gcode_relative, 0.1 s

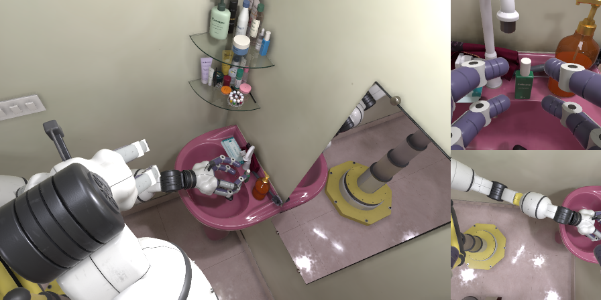R 417 -214 1611, 22 53 -82, 95 -30 6, 202, tips 29 -117 235, 29 116 235, -29 116 235, -29 -116 235. L 973 -254 971, 84 -43 -33, -44 -90 7, 47, tips 29 37 235, 29 -36 234, -29 -36 234, -29 36 234. Camera 356 -546 2171, 47 30 -83, 67 -73 12

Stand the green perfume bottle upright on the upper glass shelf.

T2 G91 G1 X10.9 Y-4.4 Z-1.3 A0.0 B0.0 C0.0 S46.5
